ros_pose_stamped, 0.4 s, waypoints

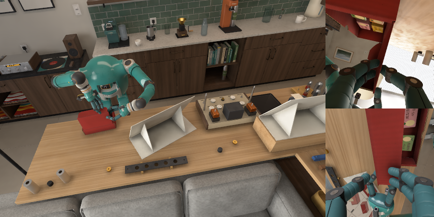R 633 -47 1072, 16 20 -97, -98 11 -14, 35, tips 0 -27 145, 12 24 146, -12 26 146. L 646 -13 1012, -10 -96 -25, 96 -3 -27, 0, tips 0 7 143, 12 -7 146, -12 -13 146. Base. Camera 1585 132 1854, -71 17 -68, 30 95 -7
right_pose: {position: {x: 0.6329, y: -0.0467, z: 1.0722}, orientation: {x: -0.666, y: 0.734, z: 0.021, w: 0.130}}
right_gripper: {position: 0.0352}
right_thumb: {thumb_x: 0.0000, thumb_y: -0.0272, thumb_z: 0.1452}
right_index: {index_x: 0.0115, index_y: 0.0242, index_z: 0.1455}
right_middle: {middle_x: -0.0115, middle_y: 0.0261, middle_z: 0.1462}
left_pose: {position: {x: 0.6460, y: -0.0134, z: 1.0116}, orientation: {x: 0.508, y: 0.605, z: -0.508, w: 0.342}}
left_gripper: {position: 0.0000}
left_thumb: {thumb_x: 0.0000, thumb_y: 0.0069, thumb_z: 0.1434}
left_index: {index_x: 0.0115, index_y: -0.0073, index_z: 0.1455}
left_middle: {middle_x: -0.0115, middle_y: -0.0133, middle_z: 0.1457}
base: {forward: 0.0000, left: 0.0000, turn_left: 0.000}

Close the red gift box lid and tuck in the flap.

right_pose: {position: {x: 0.6237, y: -0.0462, z: 1.0591}, orientation: {x: -0.675, y: 0.727, z: 0.012, w: 0.121}}
right_gripper: {position: 0.0417}
right_index: {index_x: 0.0115, index_y: 0.0372, index_z: 0.1485}
right_middle: {middle_x: -0.0115, middle_y: 0.0260, middle_z: 0.1462}
left_pose: {position: {x: 0.6390, y: -0.0131, z: 1.0096}, orientation: {x: 0.539, y: 0.584, z: -0.474, w: 0.379}}
left_thumb: {thumb_x: 0.0000, thumb_y: -0.0082, thumb_z: 0.1354}
left_index: {index_x: 0.0115, index_y: 0.0107, index_z: 0.1355}
left_middle: {middle_x: -0.0115, middle_y: 0.0055, middle_z: 0.1376}
base: {forward: 0.0000, left: -0.0001, turn_left: 0.000}
